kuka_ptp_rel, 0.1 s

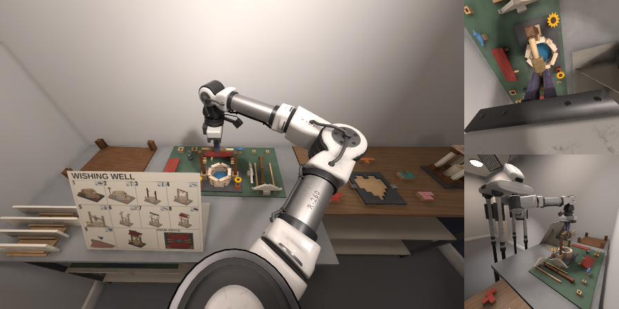R joints 44 102 -82 104 -76 94 -29, 720 75 221, 0 0 -100, -100 1 0, 9. Torso joints 666. Base. Camera 252 2 642, 72 2 -70, 3 -100 0

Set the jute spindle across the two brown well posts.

PTP_REL {A1 0.16, A2 -0.30, A3 -0.09, A4 0.17, A5 -0.18, A6 -0.26, A7 -0.27}
GRIP(0.2)
